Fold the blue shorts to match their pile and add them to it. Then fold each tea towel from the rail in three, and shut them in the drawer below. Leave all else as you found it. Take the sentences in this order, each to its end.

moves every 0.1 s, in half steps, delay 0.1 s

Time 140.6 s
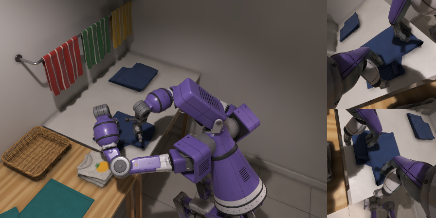C543 R480773482514591462469541586060t515510624i521584625m504584625r487584622e544722521 L443777490490596475466473410060t515491625i521416626m504415626r487415622e465753420

L497490504
hold
L500500500
hold
R500500502i500501500r500501500 L500500502
R502500510502502500500 L500500512
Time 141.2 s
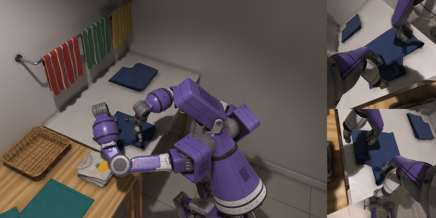C543 R480773482514591462469541586060t515510624i521584625m504584625r487584622e544722521 L443775490491597476466474410060t515491625i521416626m504415626r487415622e464752421

R505500521502506500500t500499500m500501500r500501500 L502498525t500501500i500499500r500499500
R507500533504510501500i500501500 L506498541502500500500
R507500544506514501500t500498500i500502500m500502500r500502500 L506496552t500502500i500498500m500498500r500498500
R508500550508516501500 L507498562502498498500
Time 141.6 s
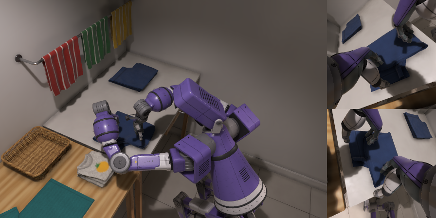C543 R481773487512592463473538588061t515509624i521585625m504585625r487585622e546721525 L443775497491597477466475409061t515491625i521415626m504415626r487415622e464752428

R511500556508516501500t500498500i500502500m500502500r500502500 L508498568t500502500i500498500r500498500
R513500559510518502500t500498500 L507498570502500500500
R512502554510518502500t500498500i500502500m500502500r500502500e517488523 L508498568504500501500t500502500i500498500m500498500r500498500e502486553
R512502552508518501500i500501500 L508500566e506488554
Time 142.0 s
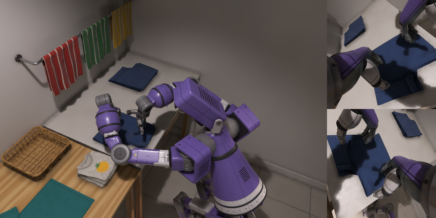C543 R483773500506595468484532593065t515507625i521587625m504587625r487588622e549720531 L445774511492597478466476409065t515493625i521413626m504414626r487412622e464751441

R512502552508518501500t500498500i500502500m500502500r500502500e514500525 L508498564t500502500m500498500r500498500
R514502553510518502500i500501500e512508526 L510500564502500500500
R513504547510516502500e515502523 L509500562504500499500i500499500
R513508545508516501500 L509502560
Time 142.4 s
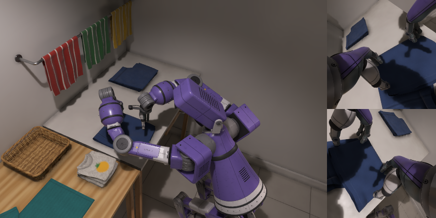C543 R486774511501596474496526596069t515505625i521589625m504589625r487590622e553720536 L447774525493597479467478408068t515495625i521412626m504411626r487410622e466749453

R513514545506514499500e510514524 L509506560504500501500
R513524547506512499500e508526528 L507520558504500501500
R514534543506510499500e510528528 L507532556
R513536536506510499500 L506540550504500499500
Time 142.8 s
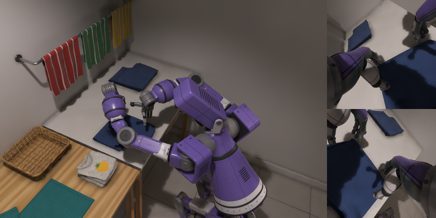C543 R489778521499598478506522597069t515505625i521589625m504589625r487590622e555724542 L448777537493598481467480408069t515495625i521411626m504411626r487410622e470749464

R511534532506508499500 L508540542
R508528524504506501500 L505532531
R506520515502504500500e500518510 L503522521502500500500
R503510509502504500500 L502512510
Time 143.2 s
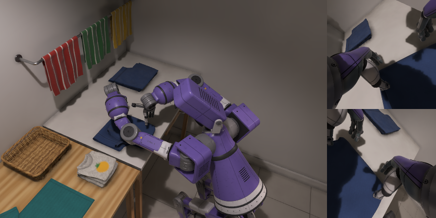C543 R491784526498598482511518598069t515505625i521589625m504589625r487590622e556726544 L450784545494598483466482408069t515495625i521411626m504411626r487410622e473751469

hold
L500500500
hold
R500502500
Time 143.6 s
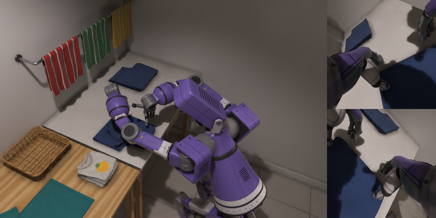C543 R491785528498598483513518598069t515505625i521589625m504589625r487590622e556728545 L450786547494598484466483407069t515495625i521411626m504411626r487410622e473751470

R500508500 L500506500
R500514500 L500514500
R500520500 L500520500
R500522498500498500500 L500522500
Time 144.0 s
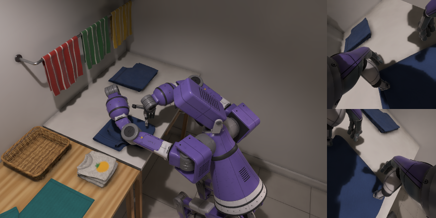C543 R491787528498598483513518598069t515505625i521589625m504589625r487590622e556729545 L450788547494598484466483407069t515495625i521411626m504411626r487410622e473752469

R500524498 L500524500
R498524500e495524503 L500524502e500510498
R498522500e495526503 L500520502
R500518500e497522504 L500516500
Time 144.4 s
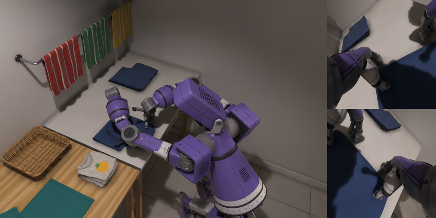C543 R491792527498598483512518598069t515505625i521589625m504589625r487590622e555732546 L450792547494598484466483407069t515495625i521411626m504411626r487410622e473755469

R500510498e498516502 L500510500
L500502500
hold
hold
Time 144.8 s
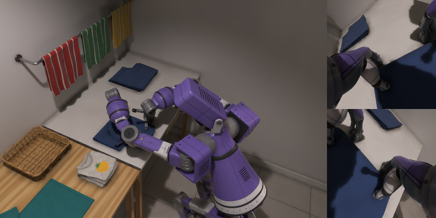C543 R491794527498598483512518598069t515505625i521589625m504589625r487590622e555736546 L450794547494598484466483407069t515495625i521411626m504411626r487410622e473756469

L500500500
R500502500 L500502500
R500506500 L500506500
R500508500 L500508498
R500506498 L500506498
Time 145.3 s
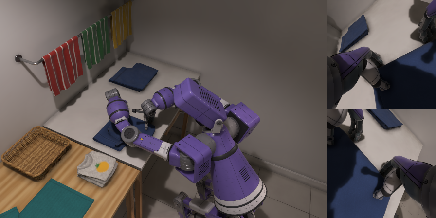C543 R491795527498598483512518598069t515505625i521589625m504589625r487590622e555736546 L450795547494598484466483407069t515495625i521411626m504411626r487410622e473756469

R500506498 L498506498
R500506498 L498508500
R500508500 Li500499500
R500508500 L498510500i500499499m499499500
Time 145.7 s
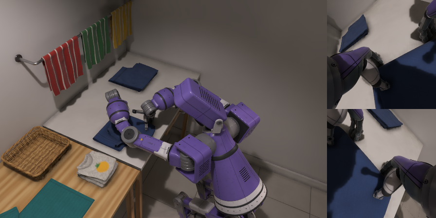C543 R491796527497599483512517598069t515505625i521589625m504589625r487590622e554737546 L450795547494599484466483407069t515495625i521411626m504411626r487410622e473757468

hold
L498508498
Li499499500m499498500
hold
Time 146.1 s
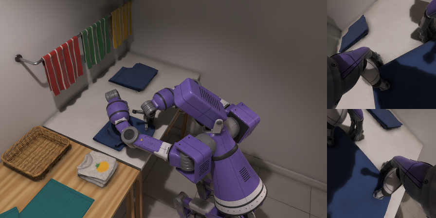C543 R491796527497599484512516598069t515505625i521589625m504589625r487590622e554737546 L450796546494599485466484407069t515495625i521411625m504411625r487410622e473757468

Ri500501500
hold
Rt500502500i500499500m500499500r500498500 Lt500498500i500502500m500501500r500502500
R500508498t500505500i500497500r500493500 L498508500t500497500i500503500r500506500
R499508496496500499500t501512500i500493500m500496500 L498508498496500501500t501490500i500507500m500503500r500506500
R499506494494500499500t501522498i500486500m500492500r500495500 L497508495493500503500t501478498i500514500m500507500r500505500
R499506494492500499500t501523496i499483499m500491499r500496500 L497510493t501476497i500517499m500509499r500504500
R499506496t501520496i499484498m500490499r500493500 L497508493494500501500t501475495i500518498m500512499r500507500
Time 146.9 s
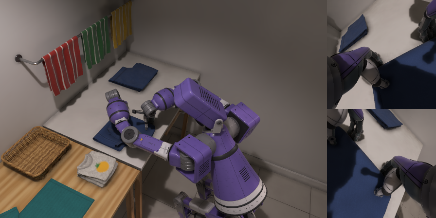C543 R491796526498598482512518598045t516521624i521580625m504583625r487583622e554737546 L450796546493598483466482408047t516480624i521420625m504416625r487417622e473757468

R499506496494500499500t499487502i500504501m500498501r500499500 Lt499512501i500496501m500503501r500502500
Rt499478503i501509501m500501502 L498506498496500501500t499521502i500490501
R501504496496500501500t499479502i501508501m500501502r500499500 L499506496496498501500i500491501m500500502r500501500
R498506498496500501500t499489500i501507501r500498500 L499508496496500501500t499512500i500492501m500500501r500501500
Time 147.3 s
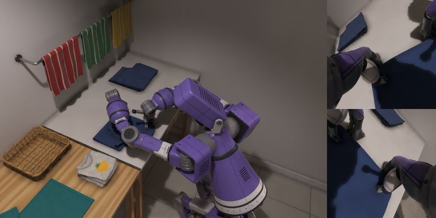C543 R491796525498598480512521597043t515518625i521574625m504578625r487580622e554738546 L450796545493598481466480408042t515481624i521426625m504423625r487420622e473756468

R498508498494500499500t500504500i500501501m500497501r500497500 L497510495494500501500t500498500i500498501m500502501r500503500
R499508496494500499500t500510499i500498500m500499500r500494500 L497510495494500501500t500491500i500502500m500501500r500506500
R499508496t502524497i500490499m500495499 L497510495494500501500t501477498i500510499m500504499
R499508494494500499500t503534491i499480496m500491497r500495500 L497510493493500503500t502467492i500518496m500508497r500505499
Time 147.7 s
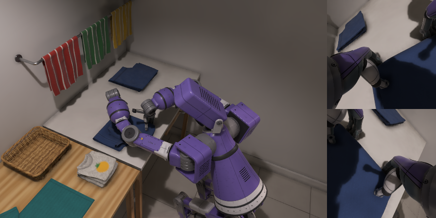C543 R491796525497597478512523597048t515514625i521577625m504576626r487576622e555738547 L450796545492598479467478408048t515487624i521423625m504423626r487424622e473756469

Rt503534489i499478495m500488497r500495500 Lt503465488i500521495m500511497r500505499
R499502494496500501500t502522492i499483495m500489498r500493500 L499506496496500501500t503476491i499516496m500511498r500507500
R499502496496500501500t500508498i500490498r500492500 L498504498496500501500t501489497i499510498r500507500
R499504496496500499500t500503500i500492498m500496500r500493500 L499504496496500501500t501494499i499509498m500505500r500507500
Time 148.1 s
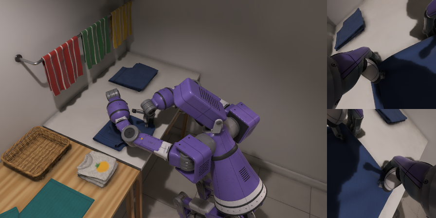C543 R490797524497597475512525596006t517543618i520562623m504565623r487569622e555738547 L449797544491597476467475409007t516458618i521438623m504434623r487431621e473756469

R499506496496500499500t499501501i500493499r500494500 L497506495496500501500t500496500i500508499r500506500
R499504494496500499500t499499501i500494499m500497500r500495499 L497506495t500498500i500507499m500504500r500505500
R499504494496500499500 L497506495496500501500t500496500i500507499r500504500
R499506494496498499500t499502500i500493499r500497500 L497508493i500507498r500504500
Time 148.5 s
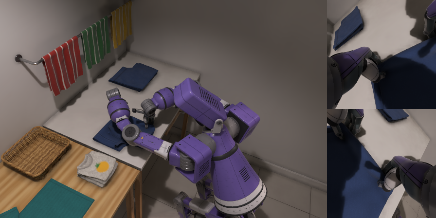C543 R490797523497596472512528595007t517540621i521561624m504562624r487560622e555739547 L449797543490596474467472410007t516461621i521439624m504437624r487438622e474755470

Rt500506499i500492498m500497500 L497508493496500501500t501492498i500509498m501504500
R499504496496500499500t501515495i500487496m501494499 Lt501485494i500512496m501506499
R499506494t501519492i499485495m501493498r500498500 L497508495496498501500t502481492i499515495m500507498r501503499
R499506494496500501500t501523489i499482493m500491497r500498500 L495508495496498501500t503476489i499518493m500509497
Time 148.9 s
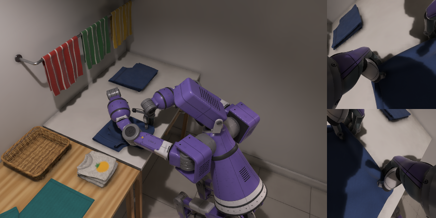C543 R490797522497595470511530595005t518540621i521560624m504561624r487559622e555740547 L449797543489595472467470410006t516461621i521440624m504439624r487440622e474755470

Rt501524489i499481493m500491497r500497499 L495508495496500501500t503476488r500503499
R499506496496500499500t502524488i500480492 L495506493496500501500t503475488i499519493m501509497r500503500
R499506494t502525488i499479492m501491497r501497500 L497506493496500501500i498519492m501509496r500503500
R499506494496500499500t501526487m501490496 L495508493496500501500t502474487i498520492m500510496r500504499
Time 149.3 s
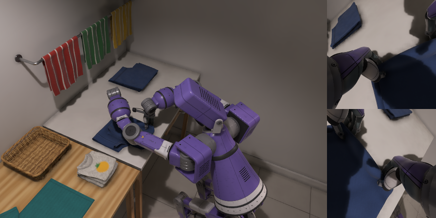C543 R490797522496594467511533594003t519541622i523559625m504559625r487556622e555740548 L449797542488594469468467411004t517460622i522441625m504440625r487442622e474754471

R499506496496500499500i497479491r500497500 Lm500510496
Ri500478491m500490496
R500506498t502527486 Lt502473487i497520492
Lr501503500
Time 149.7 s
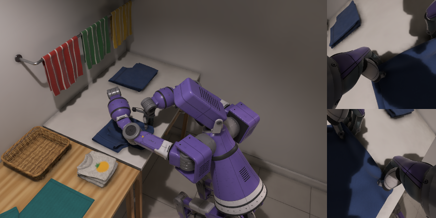C543 R490797521496594466511535593003t517541622i516559625m504558624r487554622e556740548 L448796541488594468468466412004t517460622i523441625m504441625r487443622e474754471

Ri501477490m501490495r500498499 L496506497498500500500t502472486m500510496
L496508497i497521491
Lt502471486m501510496r500503499
Rt500528486i497478491
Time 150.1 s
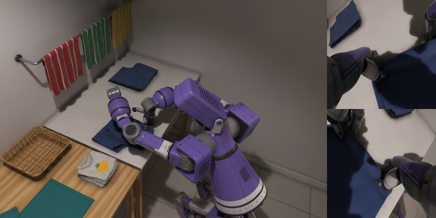C543 R490797521496594465511535593003t520540622i523559625m505558625r487553622e556740548 L448796541488594468468465412004t518461622i525443625m503442625r488444623e475754472

Lt502470485i490517492m501511495r500503499
Ri498477490
Rm500490496r501498500 Li493520491
Li501522491
